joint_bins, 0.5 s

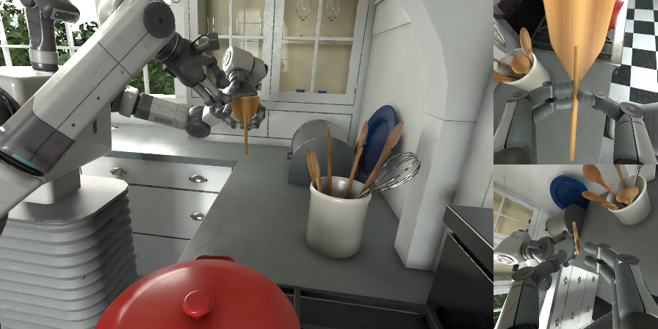R joints 74 44 -32 103 -92 74 -41, 569 -99 388, 49 71 -50, 24 -66 -71, 25, tips 0 -22 146, 12 20 146, -12 20 146. L joints 71 26 -35 89 -100 88 -122, 597 21 278, 24 -66 -71, -97 -23 -12, 4, tips 0 10 129, 12 -11 130, -12 -11 130. Torso joints 264. Camera 720 -734 447, -14 93 -34, 99 16 3

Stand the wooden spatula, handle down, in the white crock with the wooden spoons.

129 128 128 128 128 129 129 51 128 128 128 128 128 128 128 128 128 128 128 128 128 128 128 128 0 128 128 128 128 128 128 128 128 128 128
